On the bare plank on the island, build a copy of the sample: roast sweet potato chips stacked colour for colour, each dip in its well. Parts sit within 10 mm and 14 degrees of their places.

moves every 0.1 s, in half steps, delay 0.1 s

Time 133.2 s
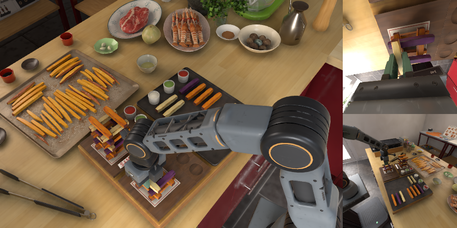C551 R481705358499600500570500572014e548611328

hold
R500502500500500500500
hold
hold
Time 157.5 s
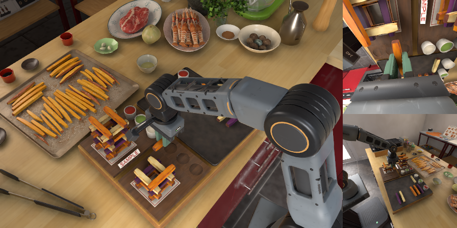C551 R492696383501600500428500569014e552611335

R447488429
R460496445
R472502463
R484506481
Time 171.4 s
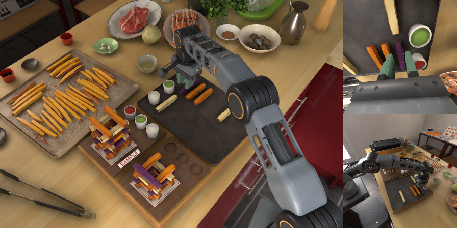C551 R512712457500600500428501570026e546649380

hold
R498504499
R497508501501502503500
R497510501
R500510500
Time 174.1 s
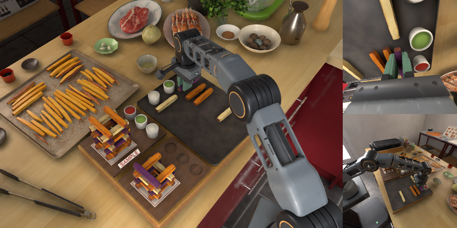C551 R511712453499600500437499577014e546646379

R479464429498538499500
R478474426498538499500
R477476424500540500500
R479478424500538500500
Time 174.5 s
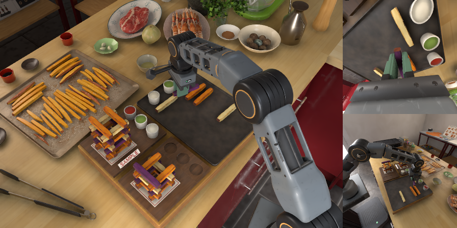C551 R506705438499600500462499592014e546632368

R480480423498538499500
R478482422498538499500
R477482424498538499500
R477480424498538499500
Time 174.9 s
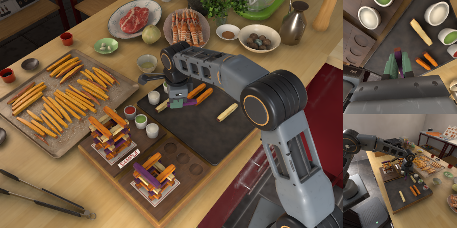C551 R501701421500600501490499599014e547622357

R477480424498538499500
R478482422498538499500
R478482422497540501500
R477480424499540502500
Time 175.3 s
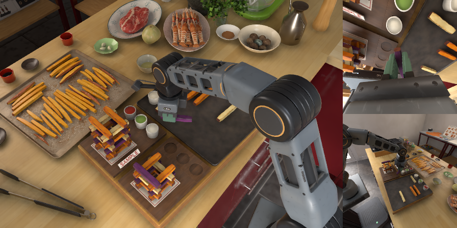C551 R497697404500600501519499598014e549616346

R477480424500538500500
R477482424498538499500
R479482424498538499500
R479484424498538499500
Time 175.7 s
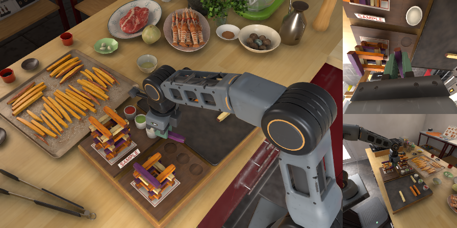C551 R492692387500600501547499588014e552612337

R478486426498536499500
R481494440498530499500
R489500459497520501500
R495504476499512502500
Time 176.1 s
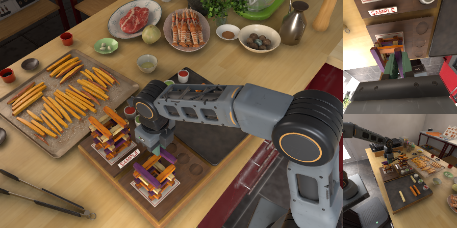C551 R488690373501600501567499574014e554609330

R496506488
hold
hold
R500500500
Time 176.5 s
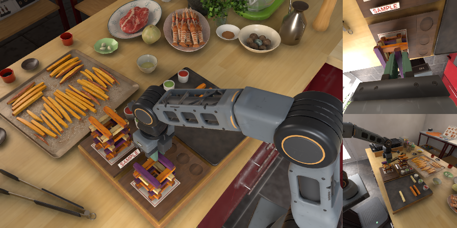C551 R487691371500600501570500572014e554609329

hold
R500502500
R500512500
R500524500499500497500
R499528502
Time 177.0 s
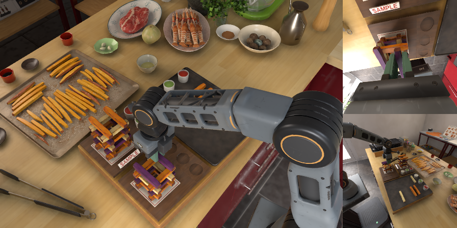C551 R487693371500600500570500572014e554609329

R499524502
R502516501
R500512500500500500512
hold
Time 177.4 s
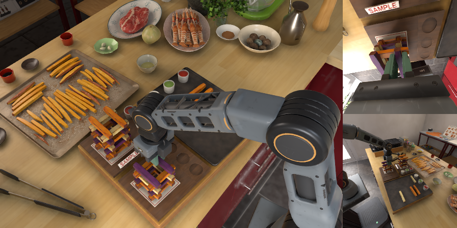C551 R487698371501600500569499572014e551610331

R500502500
hold
hold
hold
R500482500
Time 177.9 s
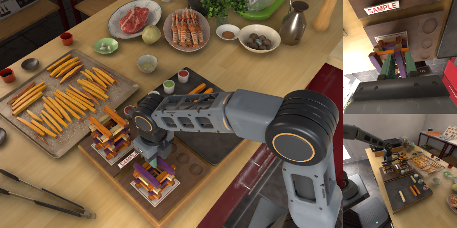C551 R487698371501600500569499572026e551610331

R501466503500496500500
R503460519502482501500
R505466541500468500500
R507482557500464500500
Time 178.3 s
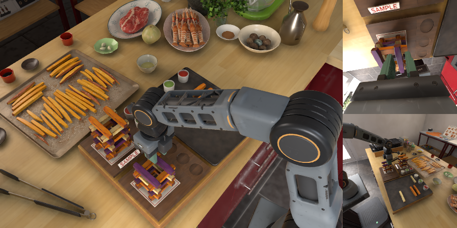C551 R487692372501600501565499576026e553610330

R510500565500462500500
R512512565500460500500
R510516565500462500500
R509518564502462501500
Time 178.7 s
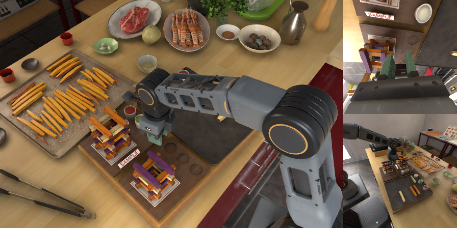C551 R489691386501600500541500591026e551612336

R510520565502462501500
R510520565500462500500
R510520565500462500500
R510520565502462501500
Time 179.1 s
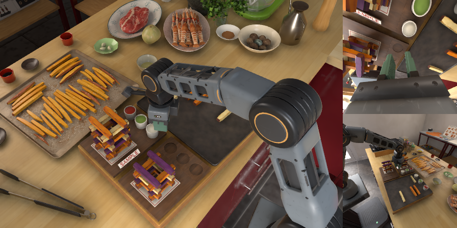C551 R491695400501600500513500599026e547615343

R510520565502462501500
R509520564502462501500
R509520564500460500500
R510520565500462500500
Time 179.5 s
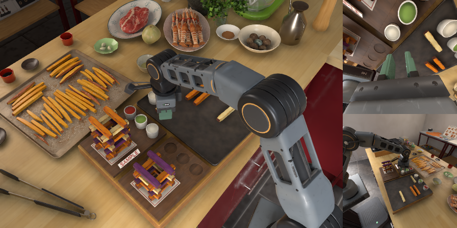C551 R493700414500600500484500599026e544621352

R510520565502462501500
R510522565501462503500
R511522563502462501500
R511522563500462500500
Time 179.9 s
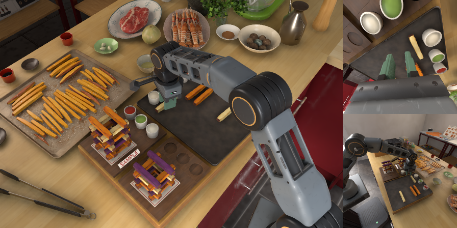C551 R496704428500600500456500590026e542629362

R510524560500462500500
R508524551502468501500
R505522536502476501500
R502516520502486501500
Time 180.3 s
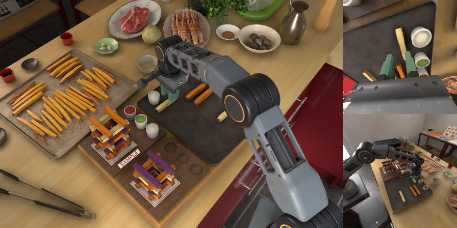C551 R498709440500600499434500575026e541638371

R503512510
R501506503
R500502500500500500500
hold
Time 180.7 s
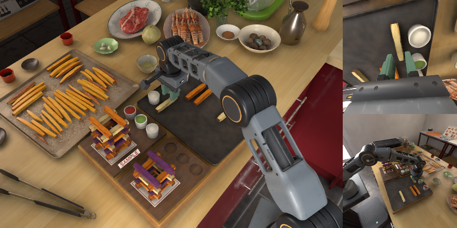C551 R498712443500600500429500571026e540641373

hold
R499500497
R498502495
R498506495
R497510497
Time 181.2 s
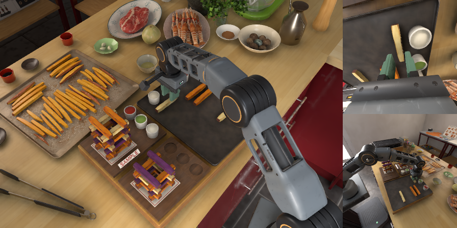C551 R498713443500600500429500571026e540641372

R498510499
R500510500
R502510501
R500512500
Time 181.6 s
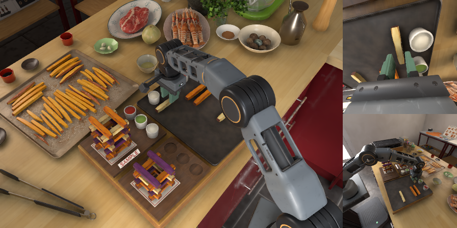C551 R498715442500600500429500571026e540641373

R500512500
R500510500
R500510500
R500512500
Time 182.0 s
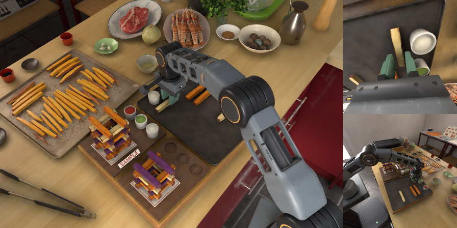C551 R498717443500600500429500571026e540642373

R500512500
R500510500
R500508500500500500486
hold
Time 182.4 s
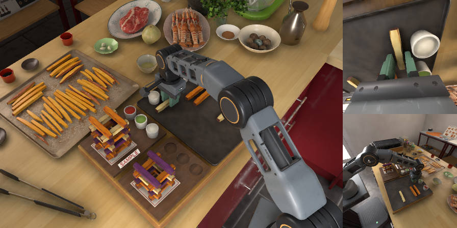C551 R498720442500600500429500571026e539643373

hold
R500500500
hold
hold
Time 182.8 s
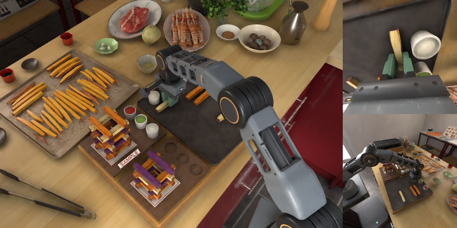C551 R498720442500600500429500571016e539643374

hold
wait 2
R500484500
R500466496
R500444478
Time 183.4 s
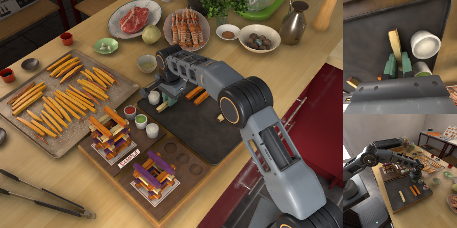C551 R498719442500600500429500571014e540643373

R498432458
R496434436
R495444416
R495454405
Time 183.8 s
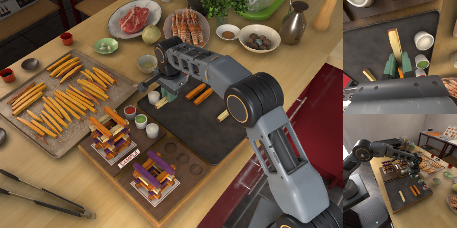C551 R497706434500600500429500571014e542632366

R494460403
R495466401
R495470401
R495470401
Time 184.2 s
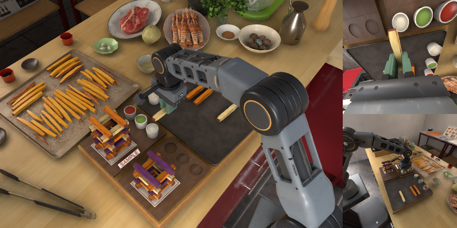C551 R496697413499600501429499571014e547619351

R495470401
R495470401
R494470398498498499500
R493472400
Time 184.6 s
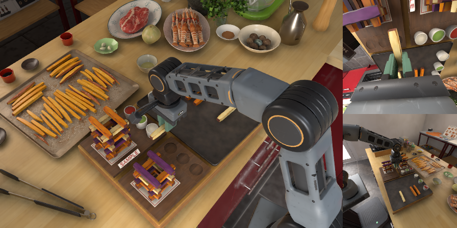C551 R495690392499600501429499570014e553611337

R495474401
R495482407498500499500
R495490416
R496502440
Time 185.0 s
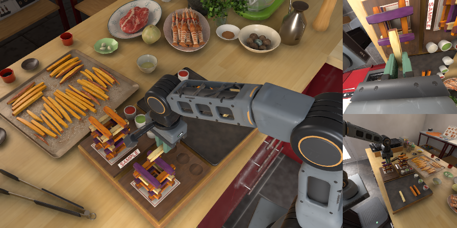C551 R494685371500600501429499570014e561607326

R497510464
R497512481
R499510493498500499500
hold
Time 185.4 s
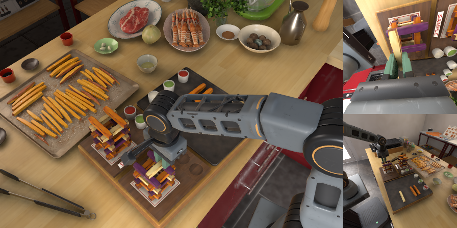C551 R494686362500600500429500570014e563606323

R500502500
hold
hold
R500512500
R500526500
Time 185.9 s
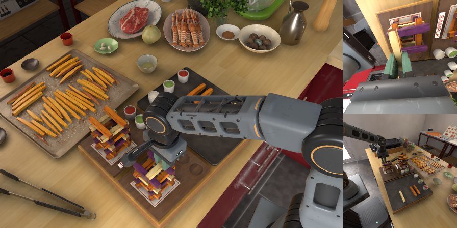C551 R494687361500600500429500570014e563606323

R500530500
R500526500
R500518500
R500510500499500502512
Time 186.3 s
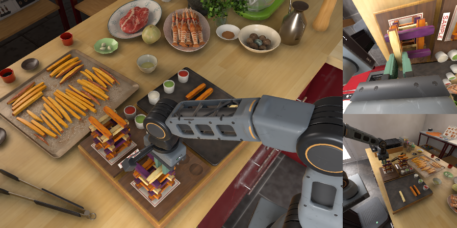C551 R494693361500600500428500570014e561607324

R500504500
R500502500
hold
hold
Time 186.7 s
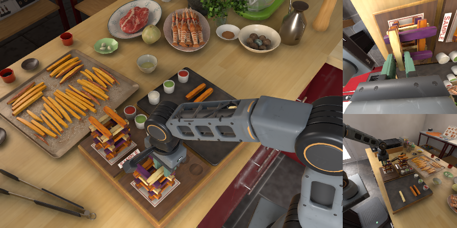C551 R494694361499600499428500570027e560607324

hold
R500484500
R501466503
R512460518
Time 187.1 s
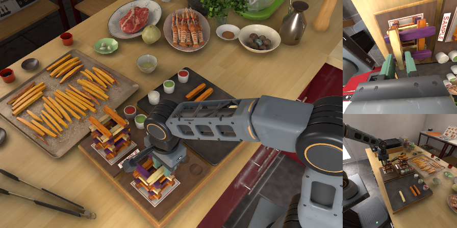C551 R493692361499600499428500570026e561607324

R529468535
R546488557
R558510575503500499500
R564526582
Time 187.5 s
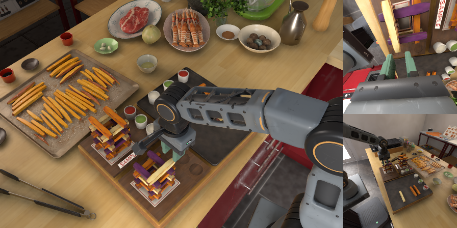C551 R501687371499600499428500570026e565606324

R564534582501502498500
R565538580
R565538580
R564536582
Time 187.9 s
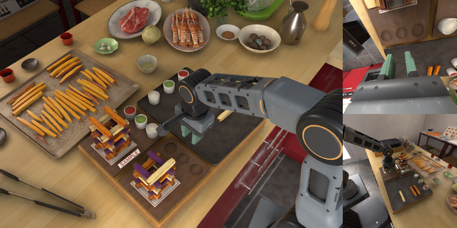C551 R515694388500600499429501570026e564607329

R562536581502502501500
R562536581
R564536582503502499500
R564538582
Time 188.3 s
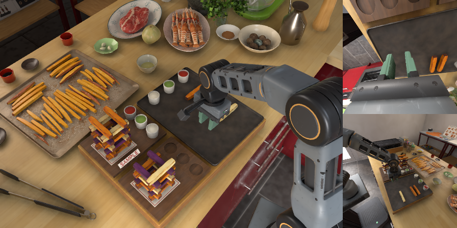C551 R529702406499600499430500571026e562610339

R563538579
R560536574
R553536567
R538532550
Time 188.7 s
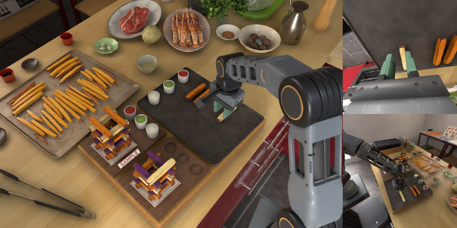C551 R542710422500600500430500571026e563615352

R524526531
R511518515
R504512506
R501506503
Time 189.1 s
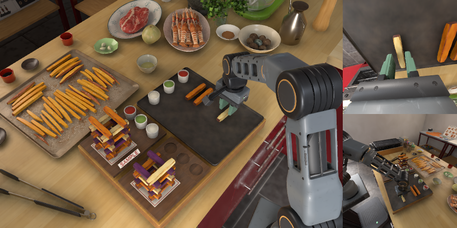C551 R546715428500600500430500571026e564619359

hold
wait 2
R498502499
R497504497
R495506496
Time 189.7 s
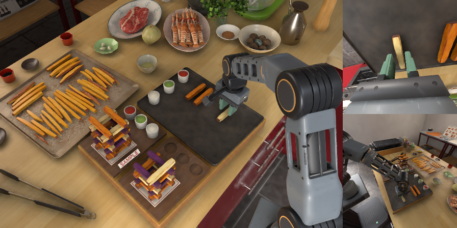C551 R546715429500600500430500571026e564619359

R497508497
R498510499
R498508499
R498508499
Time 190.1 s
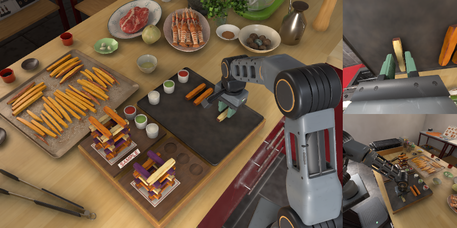C551 R546717428500600500430500571026e563619360

R500508500
R502510501
R500510500
R500508500500500500486
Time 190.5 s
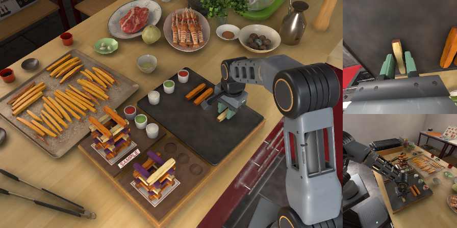C551 R546719428500600500430500571026e563620361

R500504500
hold
hold
hold
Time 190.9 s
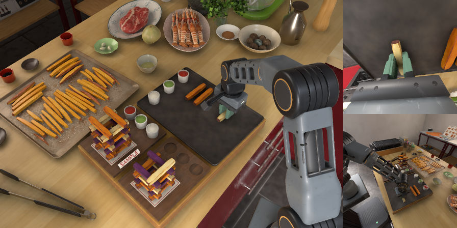C551 R546720428500600500430500571015e563620361

hold
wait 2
R500484500
R495466496
R478446480
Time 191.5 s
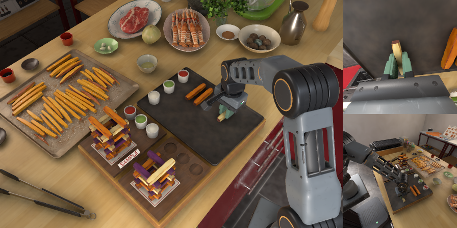C551 R546719428500600500430500571014e563620361

R458438461500498500500
R441444444
R431456435
R426466431
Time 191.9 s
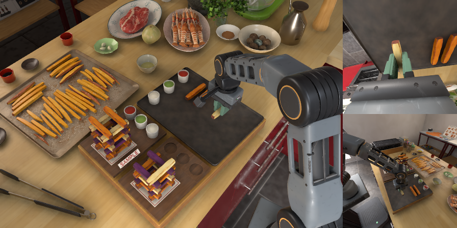C551 R538707420500600501429500571014e562614351

R425470430
R423470430498498499500
R422470427
R424472428
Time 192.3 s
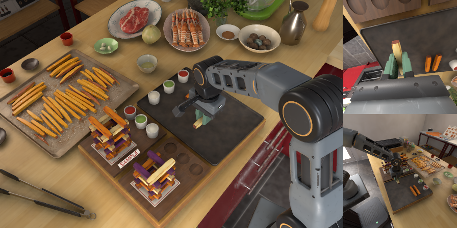C551 R521700405501600501429500570014e560611341

R424472428
R423472430
R423472430
R423472430
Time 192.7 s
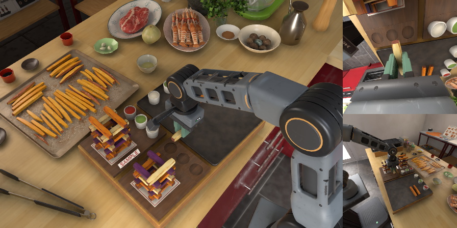C551 R505694390501600501429500570014e558609333

R423472430497498501500
R426476433
R433482441
R452490454
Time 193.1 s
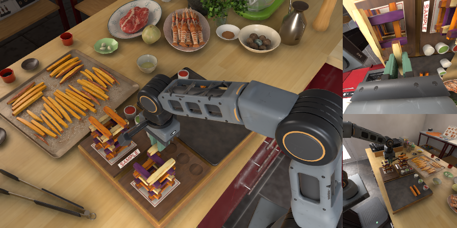C551 R488688375501600500428500570014e555609330

R467498469
R481502484
R490506494
hold
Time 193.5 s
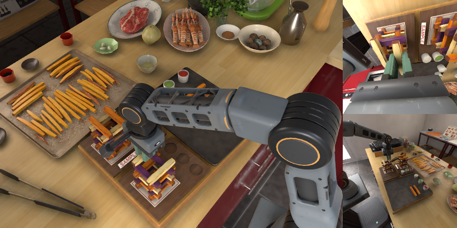C551 R481686367501600500428500570014e551610329

R500502500
hold
hold
R500514500
R500526500502500501500
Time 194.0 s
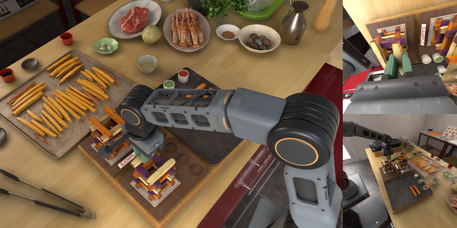C551 R480687367500600500428500570014e551610329

R500528500
R502524501
R502518501
R499510502500500500512
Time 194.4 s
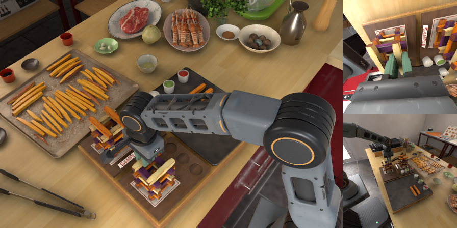C551 R480693367500600501428500570014e550611330

R500506500
R500502500
hold
hold
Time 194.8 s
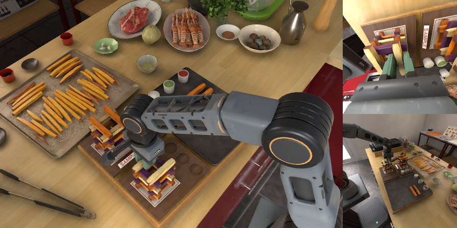C551 R480694367500600501428500570025e549611330

hold
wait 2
R500484500
R501468503
R510460517
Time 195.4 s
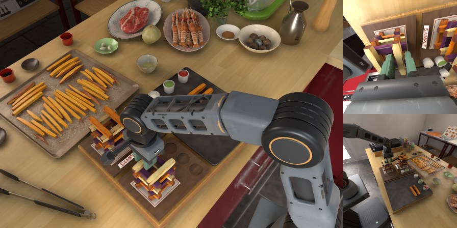C551 R480693367500600501428500570026e549611330

R520464536
R534482559
R546502579500498500500
R551520586
